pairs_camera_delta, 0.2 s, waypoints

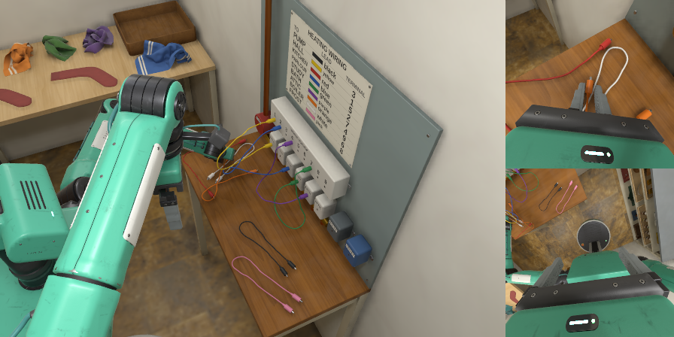R -139 47 734, 0 67 74, 16 73 -66, 110. L -109 -58 1767, 20 10 97, 94 24 -22, 19. Base. Camera 2110, -1 -67 -74

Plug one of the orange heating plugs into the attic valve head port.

R: position x=+0 y=+0 z=+0 rotation rx=+0.0 ry=+0.0 rz=+0.0 | L: position x=+2 y=+5 z=+14 rotation rx=-0.1 ry=-0.9 rz=-1.1 | base forward=+0 left=+0 turn_left=+0.0
